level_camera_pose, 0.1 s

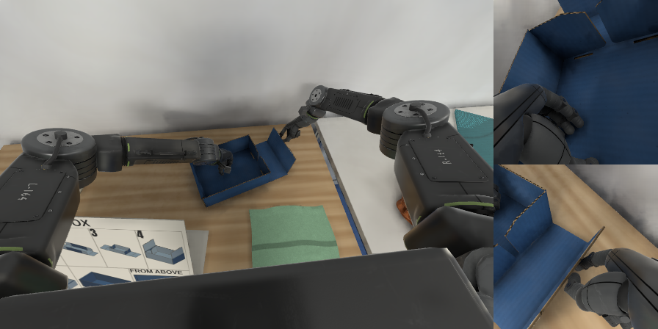R 165 572 457, -12 76 -64, -53 49 69, 0, tips 27 60 89, 24 92 102, 5 34 54, -9 31 50, -18 32 46. L -84 630 383, -6 99 -13, -43 -14 -89, 36, tips 13 -14 104, 18 -62 106, 3 -64 105, -10 -64 102, -23 -66 92. Base. Head -6 57. Camera 648, 0 84 54, 100 0 0
R541643364488576436447549569000t500500500i500500500m500500500r500500500l500500500 L479657346494599487457486411036t500500500i500500500m500500500r500500500l500500500 B500500500 E500500

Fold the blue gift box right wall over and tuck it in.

R541644364484576437446547570000t501503494i500501500l500500501 L479659346493599486457484411045i500485500m500496501l500501500
